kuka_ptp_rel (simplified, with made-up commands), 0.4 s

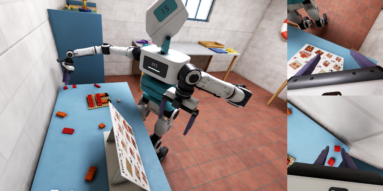R joints 66 74 -73 50 -82 64 -26, 492 -682 833, 34 0 -94, -4 -100 -1, 52. L joints 114 63 -89 101 -74 110 -139, 420 339 1070, 0 0 -100, 0 100 0, 128. Torso joints 332. Base. Camera 884 490 1533, -66 -48 -58, -66 74 12

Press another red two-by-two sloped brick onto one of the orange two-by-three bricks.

R: PTP_REL {A1 -1.57, A2 -4.06, A3 0.54, A4 -8.36, A5 2.22, A6 -1.13, A7 -4.94}
